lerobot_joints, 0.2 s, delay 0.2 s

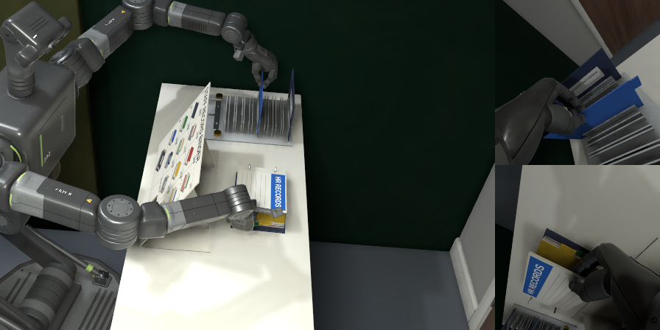R joints 89 4 -95 47 117 -59 123, 616 115 66, 1 95 -32, 2 -32 -95, 0, tips 15 38 124, 24 53 126, 6 53 126, -11 43 56, -22 42 50. L joints 128 77 -124 80 83 -54 17, 528 577 151, -1 7 -100, -98 -22 -1, 0, tips 15 -41 124, 23 -53 126, 6 -53 124, -10 -41 63, -21 -39 57. Torso joints 235. Base. Camera 795 -1130 1383, -12 72 -68, 97 24 9
{"right_j1.pos": 89.1, "right_j2.pos": 4.5, "right_j3.pos": -95.1, "right_j4.pos": 47.3, "right_j5.pos": 116.9, "right_j6.pos": -58.6, "right_j7.pos": 123.1, "right_grip.pos": 0, "right_thumb_x.pos": 15.3, "right_thumb_y.pos": 37.7, "right_thumb_z.pos": 123.9, "right_index_x.pos": 24.1, "right_index_y.pos": 53.0, "right_index_z.pos": 126.3, "right_middle_x.pos": 5.7, "right_middle_y.pos": 53.1, "right_middle_z.pos": 126.1, "right_ring_x.pos": -10.5, "right_ring_y.pos": 43.2, "right_ring_z.pos": 55.6, "right_little_x.pos": -22.2, "right_little_y.pos": 41.9, "right_little_z.pos": 50.5, "left_j1.pos": 128.3, "left_j2.pos": 76.8, "left_j3.pos": -124.4, "left_j4.pos": 80.1, "left_j5.pos": 83.0, "left_j6.pos": -53.7, "left_j7.pos": 17.2, "left_grip.pos": 0, "left_thumb_x.pos": 14.6, "left_thumb_y.pos": -40.9, "left_thumb_z.pos": 123.9, "left_index_x.pos": 23.1, "left_index_y.pos": -52.5, "left_index_z.pos": 125.5, "left_middle_x.pos": 6.1, "left_middle_y.pos": -53.0, "left_middle_z.pos": 124.5, "left_ring_x.pos": -9.7, "left_ring_y.pos": -40.7, "left_ring_z.pos": 62.9, "left_little_x.pos": -20.8, "left_little_y.pos": -39.2, "left_little_z.pos": 56.9, "t1.pos": 235.0, "forward.pos": 0.0, "left.pos": 0.0, "turn_left.pos": 0.0}

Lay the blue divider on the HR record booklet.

{"right_j1.pos": 89.2, "right_j2.pos": 3.9, "right_j3.pos": -95.6, "right_j4.pos": 46.8, "right_j5.pos": 116.5, "right_j6.pos": -59.0, "right_j7.pos": 123.7, "right_grip.pos": 0, "right_thumb_x.pos": 18.6, "right_thumb_y.pos": 58.6, "right_thumb_z.pos": 115.6, "right_index_x.pos": 21.0, "right_index_y.pos": 41.1, "right_index_z.pos": 121.3, "right_middle_x.pos": 5.3, "right_middle_y.pos": 43.0, "right_middle_z.pos": 121.3, "right_ring_x.pos": -10.3, "right_ring_y.pos": 42.7, "right_ring_z.pos": 55.8, "right_little_x.pos": -21.8, "right_little_y.pos": 41.9, "right_little_z.pos": 50.4, "left_j1.pos": 131.1, "left_j2.pos": 76.1, "left_j3.pos": -121.6, "left_j4.pos": 78.9, "left_j5.pos": 84.0, "left_j6.pos": -59.1, "left_j7.pos": 15.3, "left_grip.pos": 0, "left_thumb_x.pos": 16.9, "left_thumb_y.pos": -60.0, "left_thumb_z.pos": 115.9, "left_index_x.pos": 21.1, "left_index_y.pos": -42.1, "left_index_z.pos": 121.2, "left_middle_x.pos": 5.6, "left_middle_y.pos": -46.1, "left_middle_z.pos": 121.2, "left_ring_x.pos": -9.6, "left_ring_y.pos": -40.7, "left_ring_z.pos": 58.3, "left_little_x.pos": -20.8, "left_little_y.pos": -40.0, "left_little_z.pos": 53.4, "t1.pos": 235.0, "forward.pos": 0.0, "left.pos": -0.1, "turn_left.pos": 0.0}
